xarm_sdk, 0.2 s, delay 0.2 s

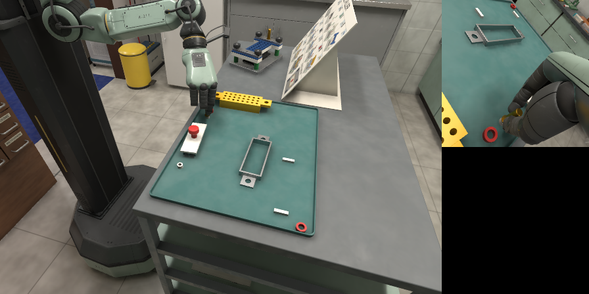R 445 6 922, 1 0 -100, 50 -87 0, 0, tips 20 43 148, 22 69 150, 8 53 86, -13 48 77. Camera 704 -603 1370, -24 69 -68, 94 34 1
arm.set_servo_cartesian([445.3, 6.3, 921.7, 179.8, -0.2, 30.1])
arm.set_gripper_position(0)
arm.move_thumb(19.6, 43.3, 148.4)
arm.move_index(21.7, 68.8, 149.5)
arm.move_middle(7.9, 52.9, 86.4)
arm.move_ring(-13.4, 48.1, 76.9)

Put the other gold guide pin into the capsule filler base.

arm.set_servo_cartesian([445.7, 15.0, 943.8, 179.8, -0.3, 30.4])
arm.move_thumb(21.3, 56.2, 144.3)
arm.move_index(23.6, 58.1, 145.7)
arm.move_middle(8.0, 52.9, 80.8)
arm.move_ring(-13.4, 48.6, 72.0)
